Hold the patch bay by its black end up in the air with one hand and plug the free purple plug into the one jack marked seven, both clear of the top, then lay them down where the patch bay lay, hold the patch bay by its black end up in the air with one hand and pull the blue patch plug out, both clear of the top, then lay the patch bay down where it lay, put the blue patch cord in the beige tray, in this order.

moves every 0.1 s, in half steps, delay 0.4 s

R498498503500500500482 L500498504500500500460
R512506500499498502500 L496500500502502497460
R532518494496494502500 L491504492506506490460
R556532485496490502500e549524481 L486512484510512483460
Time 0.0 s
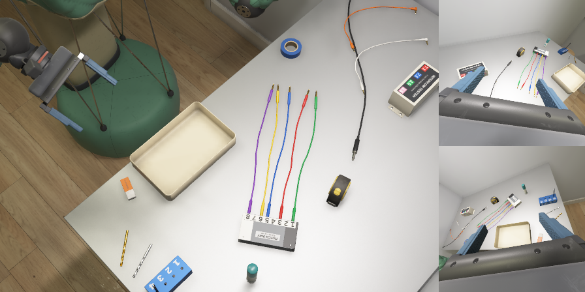C562 R431735396575555463443524421110e285771397 L575752489511548413401504490110e515836562

R574546479495488504500e578558475 L480516479512516477460
R585554476494486506500e594572476 L478518475514518473471
R590558475494484506500e597572479 L474518473515520472500
R590558475494484506500e598566485 L475518475517520473500
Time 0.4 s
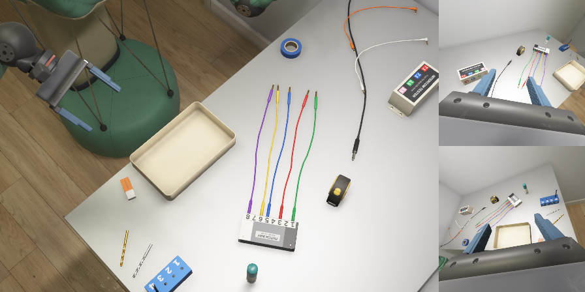C562 R435738395575555464445522419092e286769396 L573752487511550414401509493055e516836563

R592556476491486506500e593564489 L474518477517522473500e523490531
R592556476491486506500e593558493 L474518477517522473500e538480556
R590558475492484505500e586554496 L476520478517522473500e538478553
R588556474492484505500e584548500 L476520478516522474500e530480535
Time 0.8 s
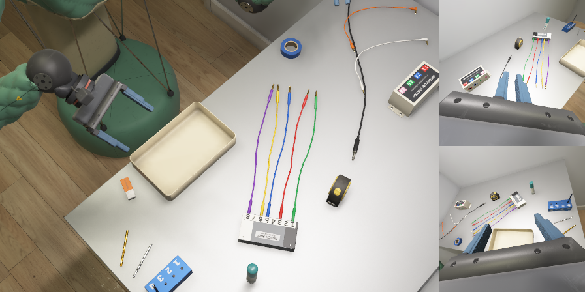C562 R453751389576557470453517413092e302781392 L569757481510557418404528508015e518835567

R588558474494486506500 L473518474516524474500e536470541
R587556473494486506500 L477518477516524474500e541464544
R589558472494486506500 L479518480516524474500e532468529
R589560470492486505500 L476520481515526476500
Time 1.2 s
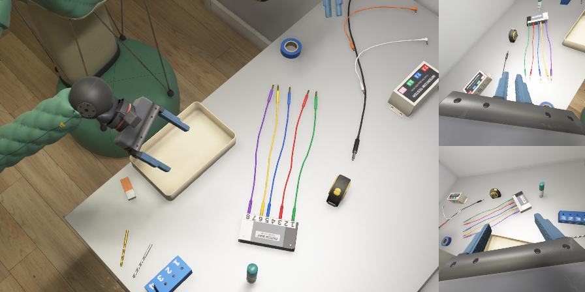C562 R473763383577560476463510408092e320792390 L564762476510565425414544527015e525832576

R585558468493488503500 L476516481515526479500
R585558465495490504500 L476518481516526477500
R581558463495492504500 L476518481516526477500
R580560460496492502500e572508504 L476518481515528479500
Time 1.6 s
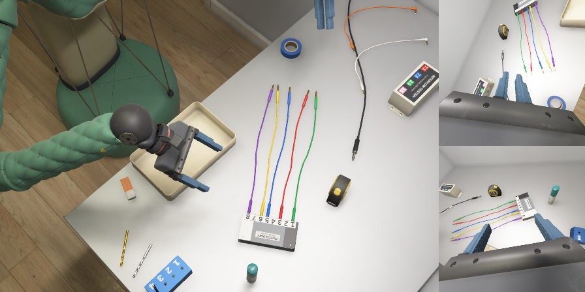C562 R492776377576562481472505404092e336799390 L559767470510571431430555546015e532825584

R575560457497496501500e551466486 L478518482514528481500
R571560449e538428472 L477520484517528480500
R562554449e536412468 L479516485516528482500e530456511
R549544455500500500500e536422475 L479518485516528482500e534450518
